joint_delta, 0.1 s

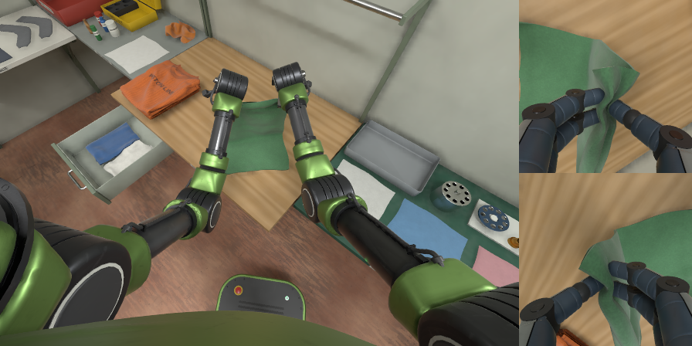R joints -22 41 68 -18 -56 -159, 780 15 1054, 27 2 -96, -96 -6 -27, 2, tips 0 -9 143, 12 11 145, -12 10 145. L joints -7 28 92 -27 -69 -152, 724 210 1055, 25 12 -96, 88 38 28, 4, tips 0 11 143, 12 -9 145, -12 -10 145. Torso joints 690. Base. Head 8 60. Camera 102 10 1678, 49 7 -87, 14 -99 0

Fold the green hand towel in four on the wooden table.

R503525422497557515498t500513494i500489496m500489496 L508515444503542509496t500487493i500509496m500509496 B500500500 E499500
